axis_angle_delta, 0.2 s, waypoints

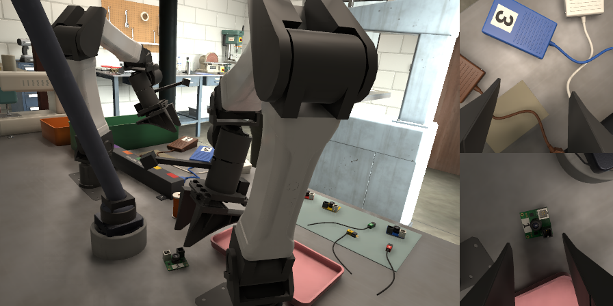R 67 -113 59, -25 4 -97, 31 95 -4, 55. L 346 338 122, 34 -29 -89, -69 -72 -3, 75. Camera -216 -507 367, 66 68 -31, 73 -67 8

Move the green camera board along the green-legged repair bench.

right position: -1.2 -0.5 -0.9; rotation: -0.19 0.01 0.98 3.7
